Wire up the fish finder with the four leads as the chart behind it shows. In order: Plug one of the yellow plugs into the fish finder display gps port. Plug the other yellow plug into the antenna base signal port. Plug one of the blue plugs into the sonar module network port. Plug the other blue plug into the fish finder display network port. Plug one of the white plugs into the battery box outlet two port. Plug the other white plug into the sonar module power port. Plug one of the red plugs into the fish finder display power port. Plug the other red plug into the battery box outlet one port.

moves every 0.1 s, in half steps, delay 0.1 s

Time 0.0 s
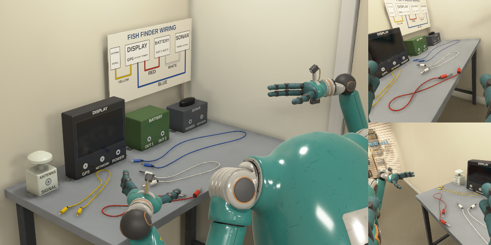C521 R585637674407507464464507593126t500425646i512574647m488574647e667702692 L483674587509507599596524490126t500575645i512426647m488426647e519732523

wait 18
R500498500t500501500i500499500m500499500 Lt500499500i500501500m500501500
R500484500t500509500i500491500m500491500 Lt500491500i500509500m500509500
R500468500t500512500i500488500m500488500 Lt500488500i500512500m500512500
R500452500t500511500i500489500m500489500 Lt500489500i500511500m500511500
R500444500t500508499i500490499m500490499 Lt500492500i500511500m500511500
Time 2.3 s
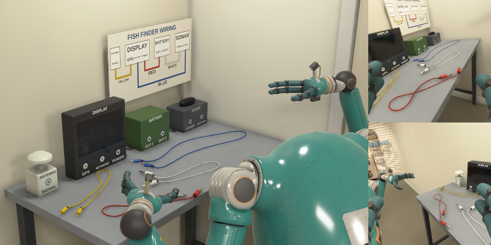C521 R585634674407507464464507593115t500433646i512565647m488565647e667699694 L483674587509507599596524490116t500567646i512434647m488434647e519732523

R500450500t500506500i500489500m500489500 Lt500493500i500511500m500511500
R500460500t500506500i500489500m500489500 Lt500494500i500511500m500511500
R500478500t500506500i500488500m500488500 Lt500494500i500511500m500511500
Rt500507500i500489496m500489496 Lt500494499i500511496m500511496
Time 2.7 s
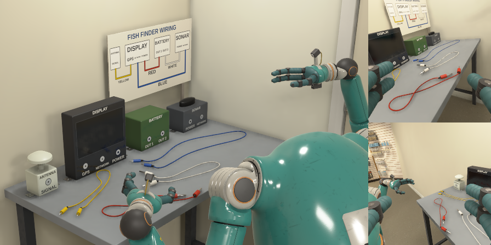C521 R585623674407507464464507593093t500442646i512552647m488552647e666688699 L483674587509507599596524490093t500557646i512447647m488447647e519732523

R500500500t500508500i500489491m500489491 Lt500493499i500511492m500511492
Rt500508500i500487485m500487485 Lt500492500i500513486m500513486
Rt500509497i500489488m500489488 Lt500491497i500512487m500512487
Rt500509493i500489493m500489493 Lt500491494i500511492m500511492 B502500502
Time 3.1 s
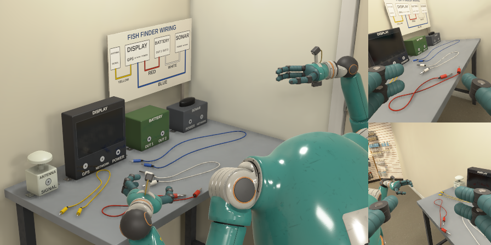C521 R585622674407507464464507593068t500451646i512536638m488536638e666687699 L483674587509507599596524490069t500549645i512463639m488463639e519732523

Rt500509489i500490497m500490497 Lt500491490i500510497m500510497 B509500509
Rt500512487i500494499m500494499 Lt500487487i500506499m500506499 B522501522
Rt500511490i500494499m500494499 Lt500489490i500506500m500506500 B537502536
Rt500509495i500496500m500496500 Lt500492494i500505500m500505500 B549503547
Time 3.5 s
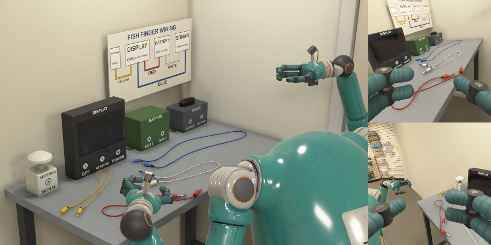C521 R580622676408507461462506592043t500464635i512524631m488524631e661687705 L482674586505507600597525493043t500536636i512475631m488475631e519732524

Rt500506498 Lt500495498 B556504555
Rt500505500 Lt500495500 B560505559
Rt500506500 Lt500494500 B561505560
Rt500505499i500498499m500498499 Lt500495499i500501499m500501499 B557505557
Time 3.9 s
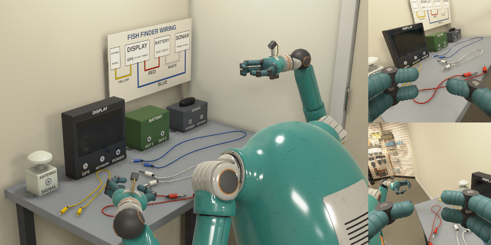C521 R551622692415507447447507585030t500474629i512521631m488521631e626687732 L468674588489507599597524509030t500527629i512480631m488480631e515732532

Rt500501500i500499500m500499500 Lt500499500i500500499m500500499 B550504550
Rt500501499i500498499m500498499 Lt500499499i500501499m500501499 B542503541
Rt500501500i500501500m500501500 Lt500499500i500499500m500499500 B529502529
Ri500501500m500501500 Lt500498500 B516501516
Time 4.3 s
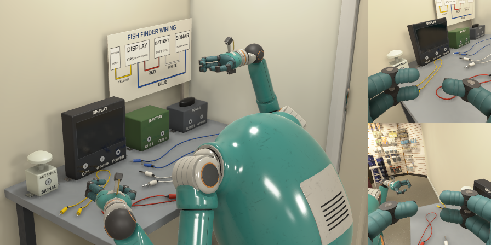C521 R520622702425507434435507576025t500478629i512519630m488519630e588687753 L454674586474507596594524523025t500523629i512481630m488481630e510732538

hold
hold
hold
hold
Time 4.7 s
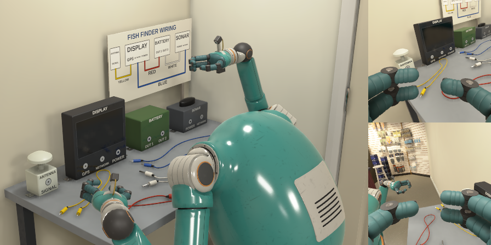C521 R515622702427507432433507574024t500479629i512520630m488520630e581687756 L452674585472507596593524526024t500521629i512480630m488480630e509732538

hold
hold
hold
L502504515495508487500
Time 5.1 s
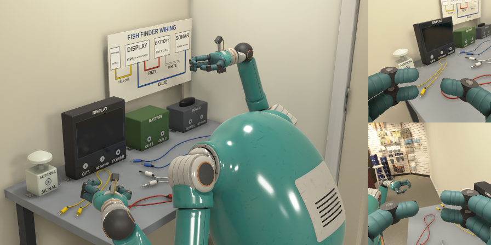C521 R515622702427507433433507574024t500479629i512520630m488520630e582687756 L452674585472507596594524526024t500521629i512480630m488480630e509732538

L503510535492518473500
L503514552489526459500
L505514565485530448500
L507510580486534433500
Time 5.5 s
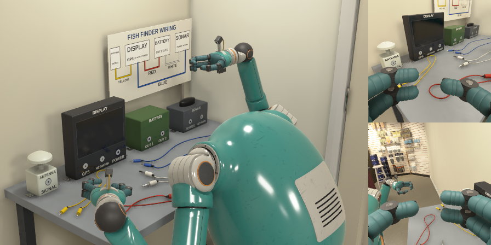C521 R515622702427507433433507574024t500479629i512520630m488520630e581687756 L453676592485516598599508514024t500521629i512480630m488480630e504728533

L506506590489534424500
L501500596490528417500
L498492596491522415500
L494486598490516414500
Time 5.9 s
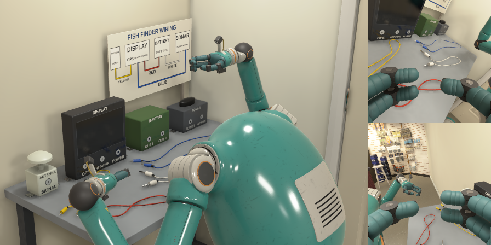C521 R515622702427507433433507574024t500479629i512520630m488520630e581687756 L455678611521523595589455491024t500521629i512480630m488480630e486717526

L489484599487512414500
L487482600483508413500
L485484598480504413500
L485488595476500415500e433458528
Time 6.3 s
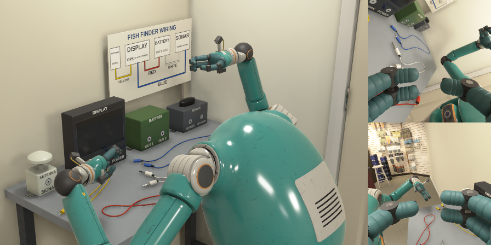C521 R515622702427507433433507574024t500479629i512520630m488520630e582687756 L454674632544511589541409491024t500521629i512480630m488480630e467709530

L488492592472498416500
L490496587467496418500
L493502584465496418500
L496508575462494421500
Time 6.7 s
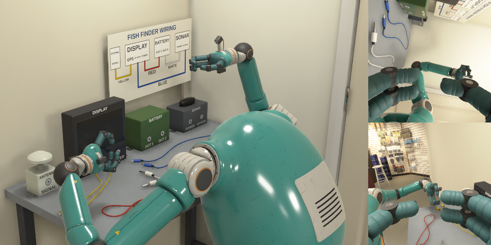C521 R515622702427507433433507574024t500479629i512520630m488520630e582687756 L452672652548501588479403512024t500521629i512480630m488480630e453700537

L498512569459492421500
L501516561458492422500
L503520552458490422500
L504524542456488424500
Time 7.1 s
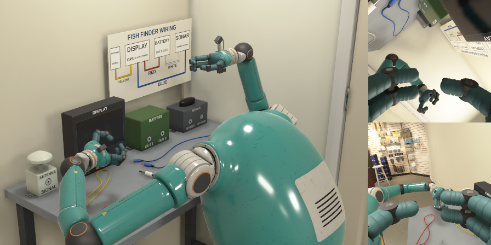C521 R515622702427507433433507574024t500479629i512520630m488520630e582687756 L452675667545501589429440536024t500521629i512480630m488480630e444689543

L505526535456486424500
L507526528458484422500
L505526521459482424500
L502526513460478422500
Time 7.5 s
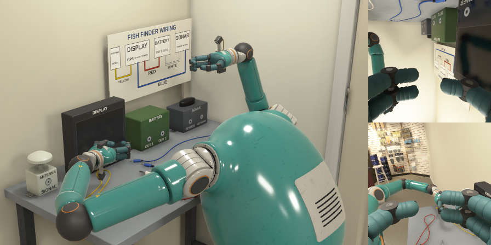C521 R515622702427507433433507574024t500479629i512520630m488520630e582687756 L453682676537507593407510536024t500521629i512480630m488480630e437676547

L502522507463476422500
L497518503465472423500
L494514500468468423500
L490512496470464423500
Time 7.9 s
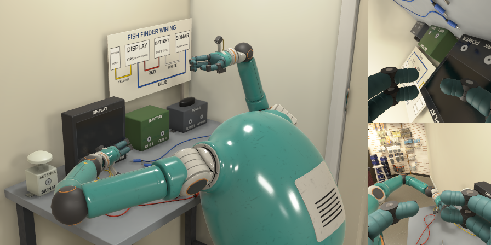C521 R515622702427507432433507574024t500479629i512520630m488520630e582687756 L453686678528514595422562513024t500521629i512480630m488480630e436667548

L486510495473460426500
L480508492475454427500
L474508490476450431500
L467510486474444437500
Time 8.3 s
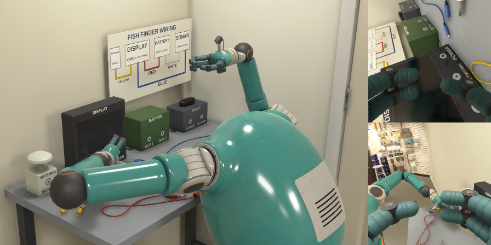C521 R515622702427507432433507574024t500479629i512520630m488520630e582687756 L449689677509524597470593480024t500521629i512480630m488480630e436657548

L462512479470440442500
L462518470463440449500
L466524460455440455500
L474526449445444459500
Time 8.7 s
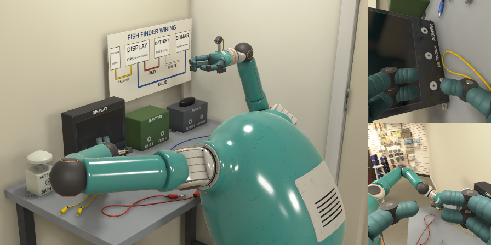C521 R515622702427507432433507574024t500479629i512520630m488520630e582687756 L441692672484547587526587457024t500521629i512480630m488480630e436650549

L481524438438448464500
L488514428434450466500
L489504424432450467500
L483496424438442472500
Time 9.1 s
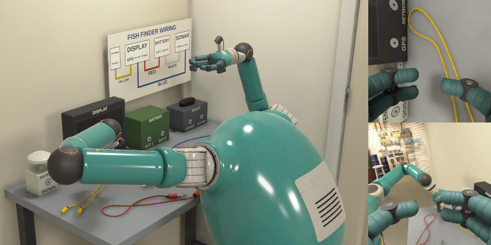C521 R515622702427507433433507574024t500479629i512520630m488520630e582687756 L435698658474584547566551445024t500521629i512480630m488480630e433646558

L476492429444436478500e485488551
L470494439456434486500e490488546
L467498450466438496500
L470502464476450502500
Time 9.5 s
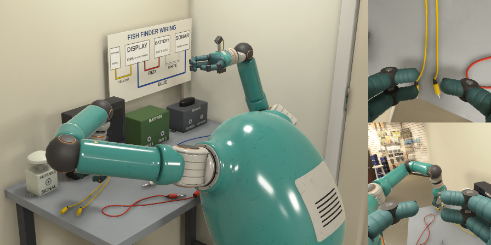C521 R515622702427507433433507574024t500479629i512520630m488520630e581687756 L430697642480598499593519468024t500521629i512480630m488480630e430643568

L476502475482464505500
L487502488490480505500
hold
hold
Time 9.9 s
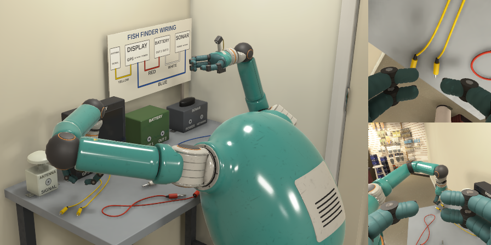C521 R515622702427507433433507574024t500479629i512520630m488520630e581687756 L426698635481596480598518493024t500521629i512480630m488480630e429643572

hold
L500522492
L499544480500502500500
L499562472
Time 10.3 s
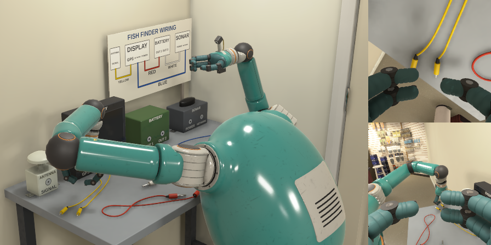C521 R515622702427507433433507574024t500479629i512520630m488520630e581687756 L425699635481596480598518493024t500521629i512480630m488480630e429644572

L499572469500502500500
L499568475
L499554483
L500536492
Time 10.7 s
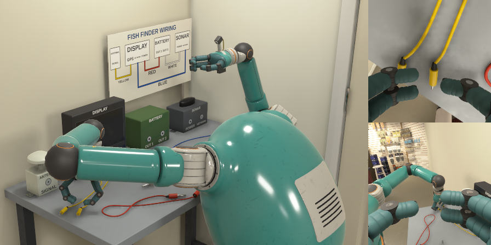C521 R515622702427507432433507574024t500479629i512520630m488520630e581687756 L425713629481596480598518492024t500521629i512480630m488480630e430649566

L500520497
L500510500
Lt500501502
Lt500502503
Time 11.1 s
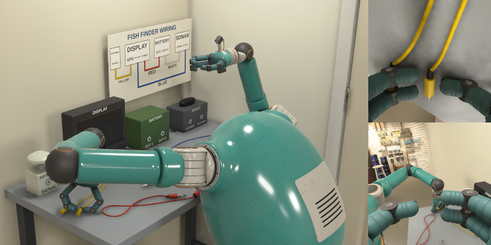C521 R515622702427507433433507574024t500479629i512520630m488520630e581687756 L426718628481596481598518492023t500520627i512480630m488480630e430650565

hold
Lt500499503i500504501m500504501
Lt500497502
L497508497i500505500m500505500
Lt500498502i500505500m500505500
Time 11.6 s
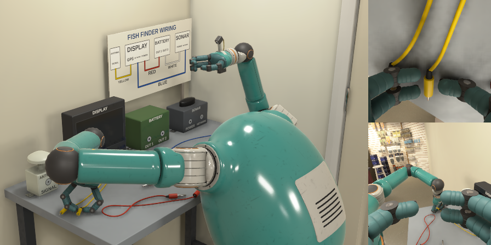C521 R515622702427507432433507574024t500479629i512520630m488520630e581687756 L426718628481596481598517492017t500517628i512483631m488483631e430650565

Lt500498502i500505500m500505500
Li500505500m500505500
Lt500498502i500505500m500505500
Lt500498502i500505500m500505500
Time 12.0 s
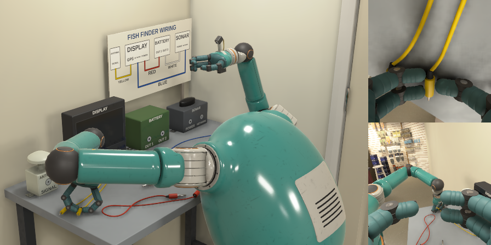C521 R515622702427507432433507574024t500479629i512520630m488520630e581687756 L425718628481596481598518492009t500515628i512488630m488488631e430650565

L499506499t500497501i500505500m500501499
L499500499t500501501i500501500m500501499
L499492499t500498498i500502498m500504497
L499482499t500495497i500504497m500506497
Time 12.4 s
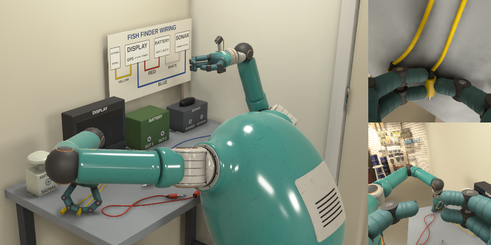C521 R515622702427507432433507574024t500479629i512520630m488520630e581687756 L425718628481596481598518492007t500514629i512490631m488490631e430650565

L500472500t500496498i500503498m500504499e503484497
L500468500t500495498i500504499m500505499e504478498
L500468500m500505498e503486500
L500480500t500494497e501494499
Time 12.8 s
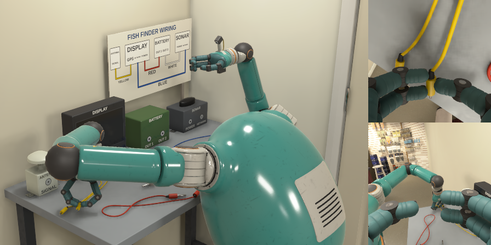C521 R515622702427507432433507574024t500479629i512520630m488520630e581687756 L425712627481596480598518492006t500514629i512491630m488491631e430647564

Li500504498m500506497
L500502500
hold
L500498500500504500500t500493496i500505498m500507497
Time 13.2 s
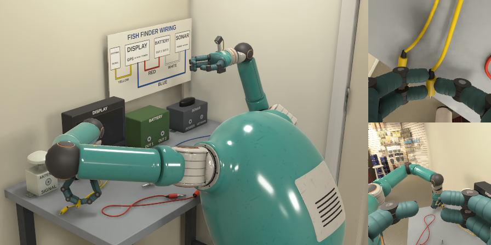C521 R515622702427507433433507574024t500479629i512520630m488520630e582687756 L425710627481596480598518492006t500514629i512491631m488491631e431646564

L500496503500514500500t500488492i500509495m500510494
L502496504500524497500t500485490i500511493m500513492
L503494511500538497500
L505494518499548499500m500514492
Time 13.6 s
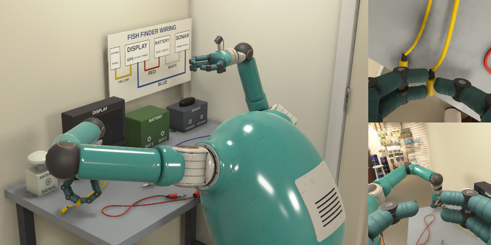C521 R515622702427507432433507574024t500479629i512520630m488520630e582687756 L425710628479596483596517479005t500513629i512491631m488491631e431646564

L507494528499554499500
L510494539497558497500
L512494549497558497500
L512494558499558499500
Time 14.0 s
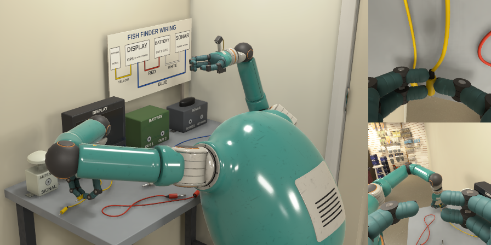C521 R515622702427507432433507574024t500479629i512520630m488520630e582687756 L427708635475596491579515441005t500513629i512491631m488491632e430646566

L513496562499560499500e492502541
L515498566499560499500e492502544
L514498570497558500500e492500547
L514498570499558501500
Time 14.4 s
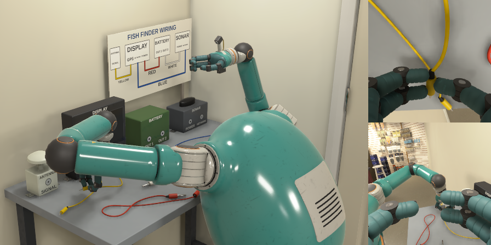C521 R515622702427507433433507574024t500479629i512520630m488520630e581687756 L430707649473596501546514412005t500513629i512491631m488491632e428647575

L511498570499560501500
L511502570499560499500
L508502568497560500500
L506502563499560501500
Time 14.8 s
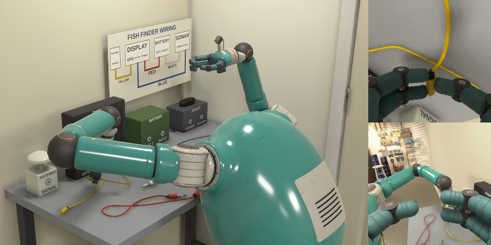C521 R515622702427507433433507574024t500479629i512520630m488520630e581687756 L433707665475596511503512401005t500513629i512491631m488491632e427649585

L505502556500558503500
L502504551499558501500
L497504541499556501500e501502517
L495504531500552500500t500484489i500511494
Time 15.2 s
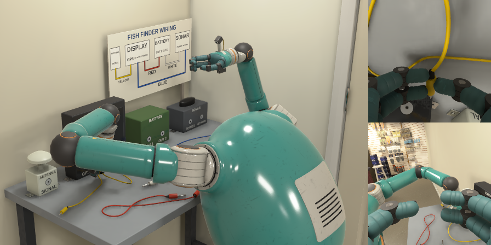C521 R515622702427507433433507574024t500479629i512520630m488520630e581687756 L434708677480596519460510409005t500513629i512491631m488491632e427651593

L492504520501542501500
L493504513500532503500
L496502504500518503500
L499500501500506500500
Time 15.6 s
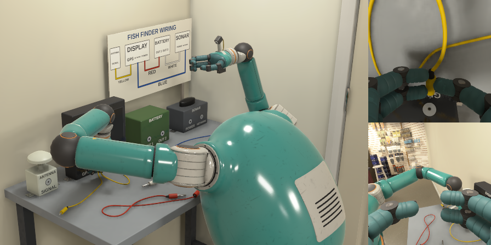C521 R515622702427507433433507574024t500479629i512520630m488520630e581687756 L433708682485596524436509424005t500513630i512491631m488491632e427652594

L500500500
hold
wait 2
L488500508
L475500515500498503500
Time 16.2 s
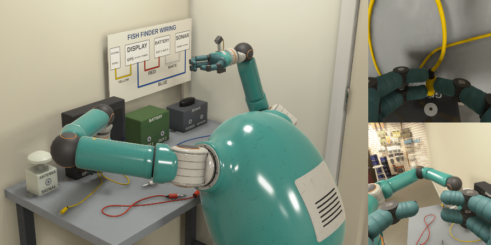C521 R515622702427507432433507574024t500479629i512520630m488520630e581687756 L433709682485596524435509424005t500513630i512491631m488491632e427652594

L479500513
L489500509501498501500
hold
hold
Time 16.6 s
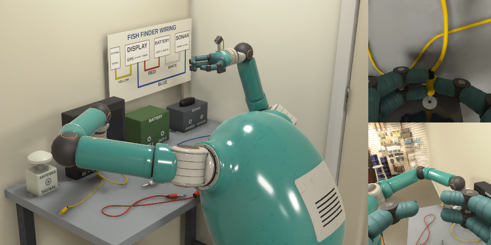C521 R515622702427507432433507574024t500479629i512520630m488520630e581687756 L429708684484596524436509424005t500513630i512491631m488491632e427652596

hold
L497500500
L496498502
L494498503
L495500506
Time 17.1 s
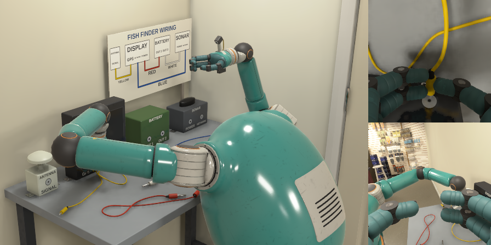C521 R515622702427507433433507574024t500479629i512520630m488520630e581687756 L428708685484596525436509423005t500513630i512491631m488491632e427653596

L495500506
L495500506
L490500507
L489500509
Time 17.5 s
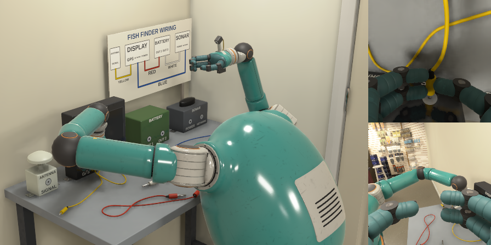C521 R515622702427507433433507574024t500479629i512520630m488520630e581687756 L427708686484596525436509423005t500513630i512491631m488491632e427653597

L490500507t500483486i500512493m500515491
Lt500481485i500514492m500517490
Lt500480483i500516491m500518489
Li500516490
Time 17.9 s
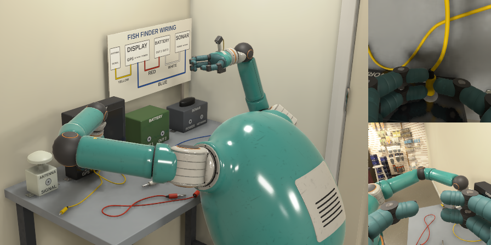C521 R515622702427507432433507574024t500479629i512520630m488520630e581687756 L426708687484596524436509423005t500513629i512491631m488490632e427653598

L494500503
L490500507
L485500510
L481500515
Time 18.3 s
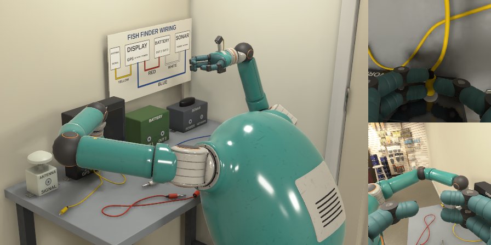C521 R515622702427507432433507574024t500479629i512520630m488520630e581687756 L426708687484596524436509423005t500513629i512491632m488490632e427653598

L478500518
hold
Lt500481486i500517488m500519487
hold
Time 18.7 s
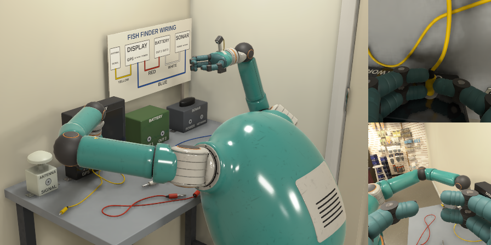C521 R515622702427507432433506574024t500479629i512520630m488520630e581687756 L424708688484596524436509423005t500512629i512492631m488490632e427653599

hold
L490500507
L497500503
L500500500
L503500500
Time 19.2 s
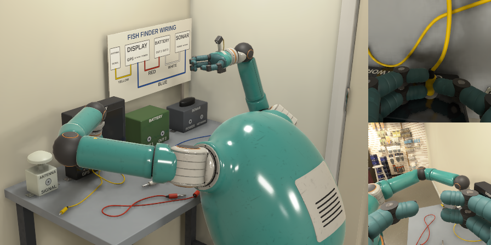C521 R515622702427507433433507574024t500479629i512520630m488520630e582687756 L424708688484596524436509423005t500513629i512492631m488490632e427653599

L503500500
Lt500484489i500514491m500517489
Lm500516489
Lt500482487i500515490m500518488
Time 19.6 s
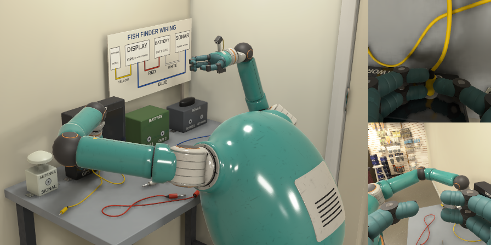C521 R515622702427507433433507574024t500479629i512520630m488520630e581687756 L424708688484596525436509423005t500513630i512492631m488491632e427653598

Lt500485489i500512491m500515490
hold
Lt500486491i500511493m500513492
L499500501t500493496i500505497m500506497
L494500503t500501500i500499500m500499500
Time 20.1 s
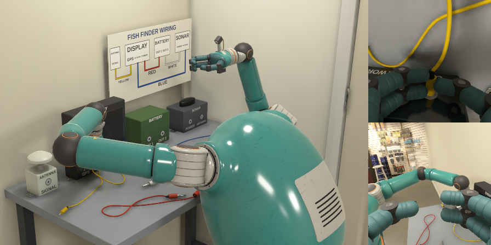C521 R515622702427507432433507574024t500479629i512520630m488520630e581687756 L425708688484596525436509423005t500513630i512492631m488491632e427653598

Lt500502500i500498500m500498500
L494500503t500503500i500497500m500496500
Lt500504500i500496500m500495500
L500496500t500509500i500489500m500490500
